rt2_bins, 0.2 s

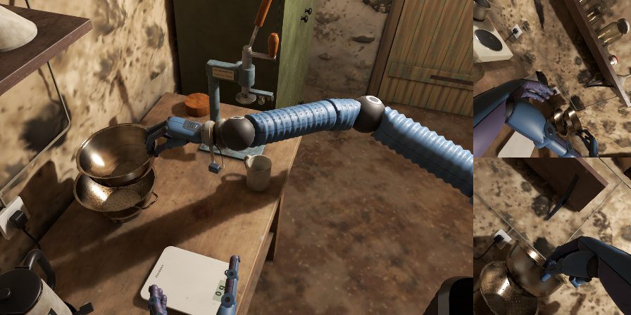R 1029 -78 1142, 70 12 -71, 70 12 71, 3, tips 14 35 144, 23 52 142, 6 53 142, -9 36 58. L 736 309 1284, 56 -82 7, -79 -52 33, 116, tips 15 27 139, 23 -111 142, 6 -111 142, -11 -111 137. Camera 566 615 1864, 23 -70 -68, -95 -32 1

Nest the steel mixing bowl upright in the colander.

0 143 129 118 128 128 128 255 128 128 128 128 128 128 128 128 128 128 128 128 128 128 128 128 128 128 0 128 128 128 128 128 128 128 128 128 128 128 128
